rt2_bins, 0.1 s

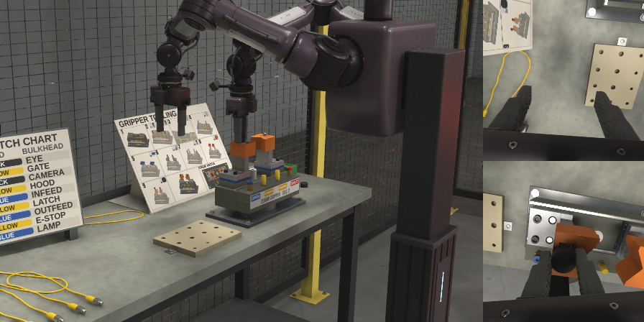R 451 44 223, 0 0 -100, 25 -97 0, 26. L 555 227 260, 0 0 -100, -100 0 0, 70. Base. Camera -726 1569 657, 59 -77 -25, -79 -61 1

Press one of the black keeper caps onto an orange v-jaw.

0 128 127 127 128 128 128 255 128 128 128 128 128 128 92 128 128 128
